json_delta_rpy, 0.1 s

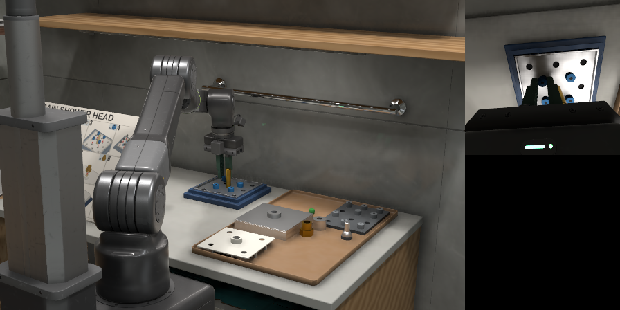R 771 253 54, 7 0 -100, 2 -100 0, 16. Base. Camera -892 -849 677, 81 52 -27, 55 -84 1

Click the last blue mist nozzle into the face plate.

{"arm": {"position": {"x": -0.4, "y": -0.3, "z": -1.1}, "grip": 0.00}}
